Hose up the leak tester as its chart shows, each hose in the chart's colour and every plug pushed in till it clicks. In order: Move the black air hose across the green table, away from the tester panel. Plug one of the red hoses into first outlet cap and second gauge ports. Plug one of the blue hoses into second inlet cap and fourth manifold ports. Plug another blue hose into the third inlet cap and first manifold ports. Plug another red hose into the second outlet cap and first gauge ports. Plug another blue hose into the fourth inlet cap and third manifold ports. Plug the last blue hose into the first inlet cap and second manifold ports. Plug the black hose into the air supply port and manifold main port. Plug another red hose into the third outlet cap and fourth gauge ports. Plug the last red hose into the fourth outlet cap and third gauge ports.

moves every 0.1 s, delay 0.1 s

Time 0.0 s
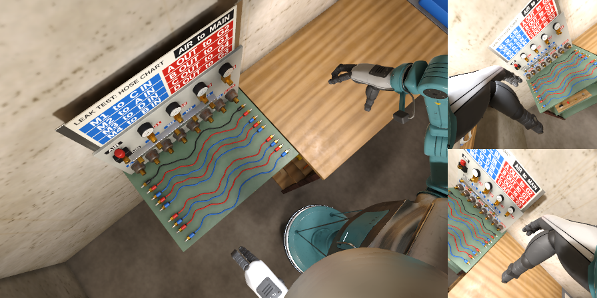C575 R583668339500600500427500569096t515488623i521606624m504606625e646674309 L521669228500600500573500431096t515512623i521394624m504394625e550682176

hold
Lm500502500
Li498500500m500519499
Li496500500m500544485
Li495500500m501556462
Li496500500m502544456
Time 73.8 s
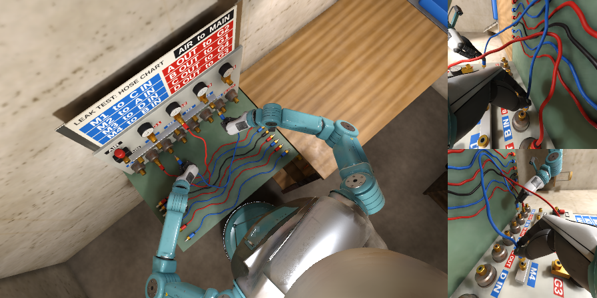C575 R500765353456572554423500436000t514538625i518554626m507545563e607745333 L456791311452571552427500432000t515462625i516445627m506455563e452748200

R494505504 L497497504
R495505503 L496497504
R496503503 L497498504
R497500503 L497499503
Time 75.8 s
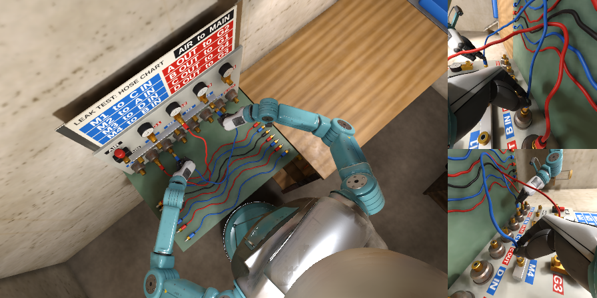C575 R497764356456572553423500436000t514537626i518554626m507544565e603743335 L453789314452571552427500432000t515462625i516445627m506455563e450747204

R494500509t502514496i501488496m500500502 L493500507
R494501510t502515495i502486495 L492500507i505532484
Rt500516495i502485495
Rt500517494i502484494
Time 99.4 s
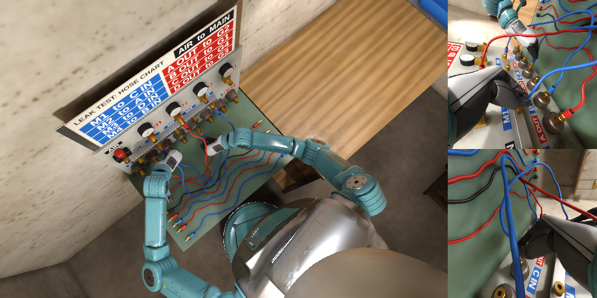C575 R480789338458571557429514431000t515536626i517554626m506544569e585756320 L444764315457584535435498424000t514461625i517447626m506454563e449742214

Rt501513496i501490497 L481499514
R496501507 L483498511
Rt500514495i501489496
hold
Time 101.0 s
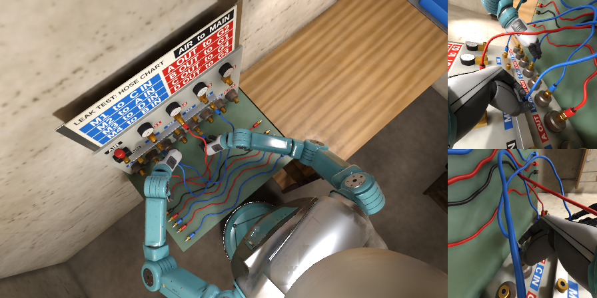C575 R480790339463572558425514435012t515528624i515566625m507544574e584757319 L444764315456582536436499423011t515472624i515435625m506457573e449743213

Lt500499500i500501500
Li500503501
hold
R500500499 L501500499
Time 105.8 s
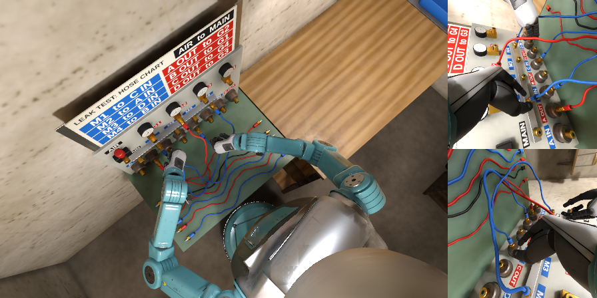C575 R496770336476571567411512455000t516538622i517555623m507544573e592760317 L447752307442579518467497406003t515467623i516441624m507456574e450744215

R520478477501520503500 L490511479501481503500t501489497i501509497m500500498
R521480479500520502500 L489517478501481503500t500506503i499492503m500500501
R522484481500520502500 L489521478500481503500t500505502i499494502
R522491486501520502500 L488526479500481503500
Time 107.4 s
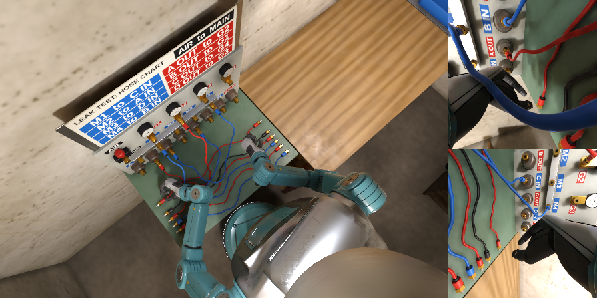C575 R534778338544570557421500561007t515531625i516562626m507544575e598770294 L437796279445571455565502424007t515469625i515438625m506456574e472763209

R505523523500510502500 L500511498
R500524523500507501500 L500506500
R496524524500505500500
R494525524500504500500
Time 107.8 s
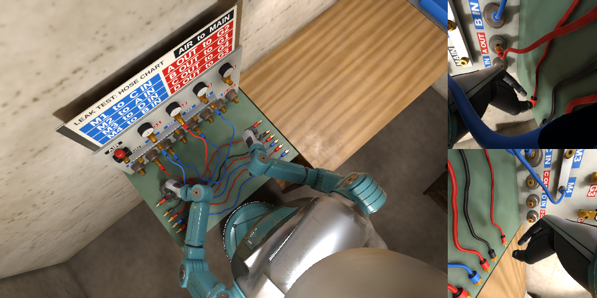C575 R535789350551570550431499572007t515531625i516562626m507544575e597770295 L437801278446571454567502426007t515469625i515438625m506456574e474764209

R494524524500503501500
R495522521500502501500
R496518518500502501500
R497513513
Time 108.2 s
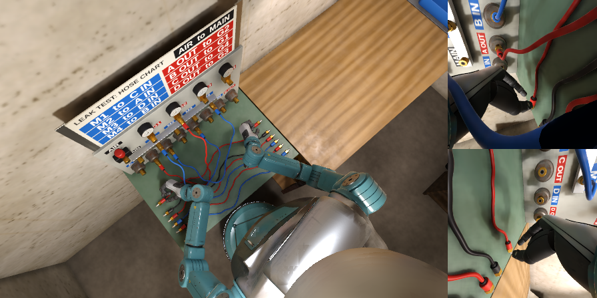C575 R533798358552571548434498575007t515531625i516562626m507544575e594769297 L437801278446571454567502426007t515469625i515438625m506456574e474764209

R497508508500501500500
R499504504
hold
hold
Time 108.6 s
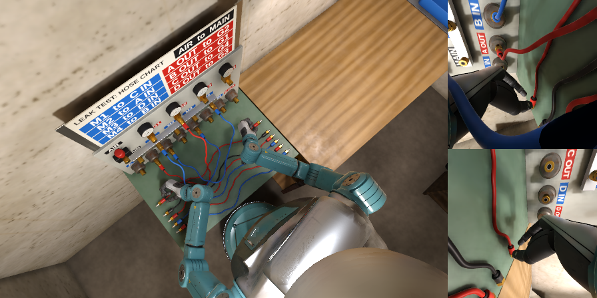C575 R532801361553571547435498576007t515531625i516562626m507544575e592768298 L437801278446571454567502426007t515469625i515438625m506456574e474764209

hold
R500502500 L499502500
R499505500 L498505500
R499510500 L498510500
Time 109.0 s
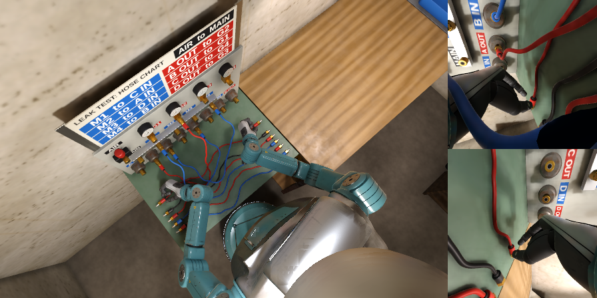C575 R532802361553571547435498576007t515531625i516562626m507544575e592768298 L437802278446571454567502426007t515469625i515438625m506456574e474764209

R500513500t500504500i500496500 L500513499t500496500i500503500
R500511499t500506500i500494500 L500511500t500493500i501505500
R500506499i501493500e502499502 L500507500
Rt500506500i501493500 Lt500494500i501505500
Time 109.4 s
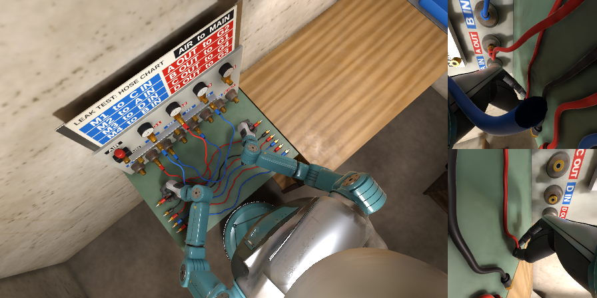C575 R532806361553571547435498576002t515535625i516559626m507544575e592769298 L437806278446571454567502426002t515465625i516441626m506456574e475764210

Lt501494500i501506500
R500502501500500500500t501508497i502490496m500500499 L500502499500500500500t501494498i501506498
Rt502519493i504479492m500500497 Lt502487495i502513495m500500497
Rt503527490i505472488 Lt503475490i504525490
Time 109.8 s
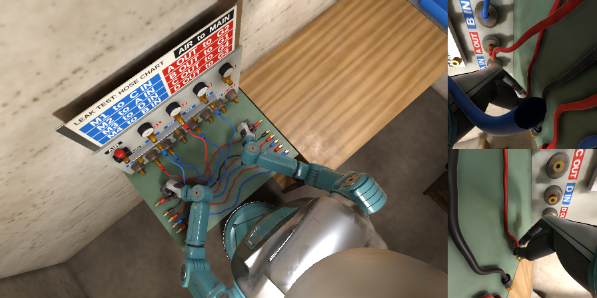C575 R532806361553571547435497576000t515537625i516556627m507544574e592768299 L437806278446571454567503426000t514463625i516442626m506456574e475764210

Rm500500497 Lt503474490i505526490m500500497
R501507497i499476489m500500497 Lm500500497
R502503500t504520492i502477490m500500497 Li504525489m500500497
R502498500t505518493i503478491m500500497 L500498499m500500497
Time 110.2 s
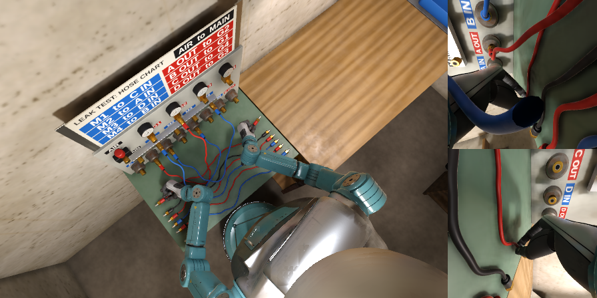C575 R531806361552571548435497576000t512541624i517554626m507544570e592768299 L437806278446571454567503426000t514462625i516444626m506456570e475764210

R501492501t505519492i504477490m500500497 L500492499i505525489m500500497
R500483501m500500497 L500483499
R500478500t504514495i502484494m500500497 L499478500t501481493i502519492m500500497e492496500
R500484500t504511497i502486495m500500497 L500484500t501486495i502513495m500500497
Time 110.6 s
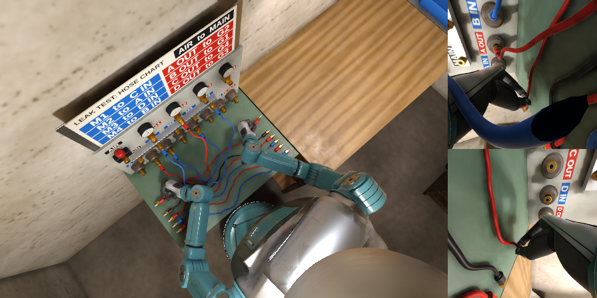C575 R532801361553571547435498576000t512541624i517554626m507544567e592768299 L437801278446571454567503426000t515462625i516444626m507456567e475764209

R500494500m500500497
Rm500501498 Lm500499498
Rm500501498 Lt502486496m500499498
R500500500
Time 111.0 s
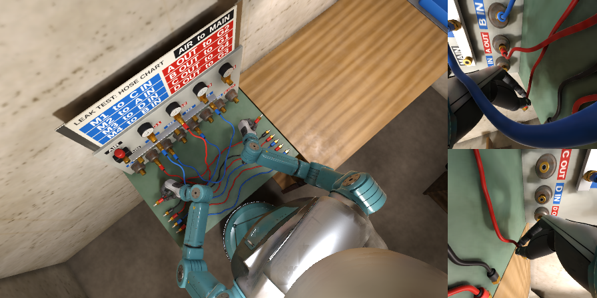C575 R532798361553571547435498576000t512541624i517555627m507545563e592768299 L437798278446571454567502426000t514461625i516443626m507455564e473763209

hold
L499500501
hold
hold
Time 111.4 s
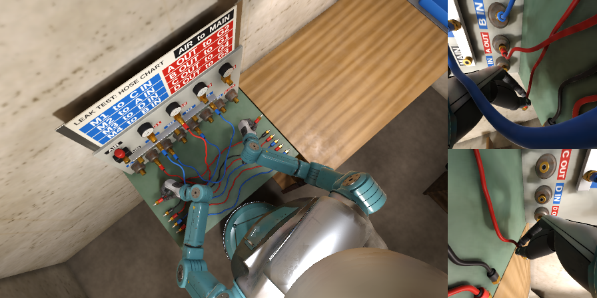C575 R532798361553571547435498576000t512540624i517555627m507545562e592768299 L437798278446571454567502426000t514461625i516443626m507455563e473763209

hold
hold
hold
hold
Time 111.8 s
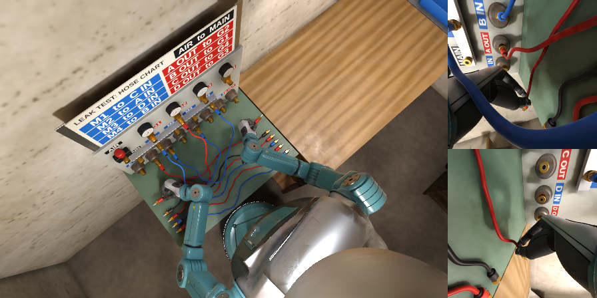C575 R532798361553571547435498576000t512540624i517555627m507545562e592768299 L437798278446571454567502426000t514461625i516443626m507455563e473763210

hold
hold
hold
hold
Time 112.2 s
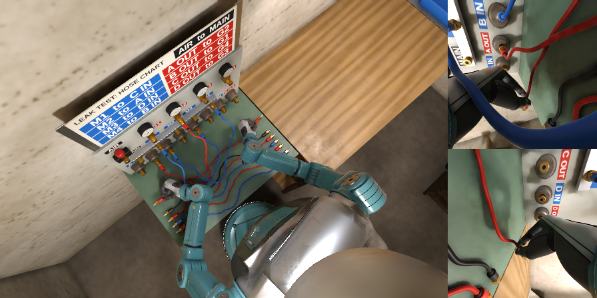C575 R532798361553571547435498576000t512540624i517555627m507545562e592768299 L437798278446571454567502426000t514461625i516443626m507455563e473763209

hold
hold
hold
hold
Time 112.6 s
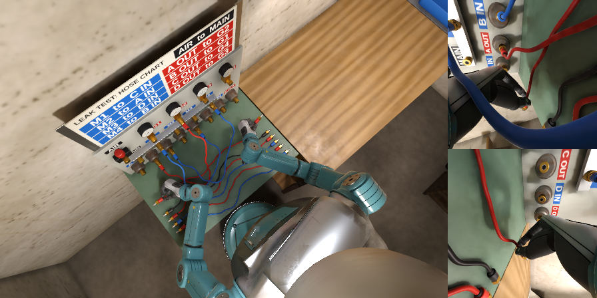C575 R532798361553571547435498576000t512540624i517555627m507545562e592768299 L437798278446571454567502426000t514461625i516443626m507455563e473763209

hold
hold
hold
hold
